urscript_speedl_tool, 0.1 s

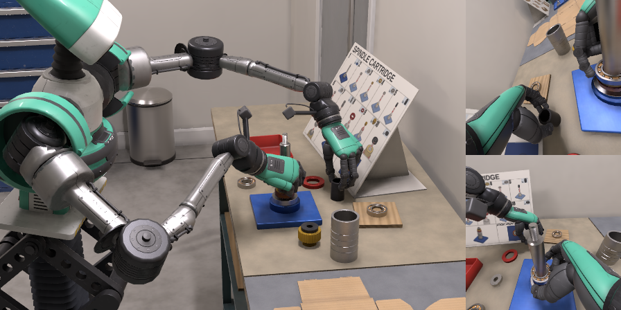R 102 793 1612, 9 76 64, 99 0 -14, 33, tips 15 13 124, 15 77 126, 6 43 74, -10 40 66, -22 39 59. L 234 827 1680, 0 100 0, -53 0 85, 27, tips 16 -25 124, 24 -68 125, 6 -67 125, -10 -42 56, -22 -42 51. Camera 875, -1 41 91, 100 2 0

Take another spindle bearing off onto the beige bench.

speedl(in_tool([0.000, 0.000, 0.000, 0.00, 0.00, 0.00]), a=5) # right
rq_move(224) # right
set_thumb([0.000, 0.020, 0.001]) # right
set_index([0.000, 0.000, 0.000]) # right
set_middle([0.000, 0.000, 0.000]) # right
set_ring([0.000, 0.000, 0.000]) # right
set_little([0.000, 0.000, 0.000]) # right
speedl(in_tool([0.000, 0.000, 0.000, 0.00, 0.00, 0.00]), a=5) # left
rq_move(178) # left
set_thumb([0.000, 0.000, 0.000]) # left
set_index([0.000, -0.009, -0.001]) # left
set_middle([0.000, 0.000, 0.000]) # left
set_ring([0.000, 0.000, 0.000]) # left
set_little([0.000, 0.000, 0.000]) # left
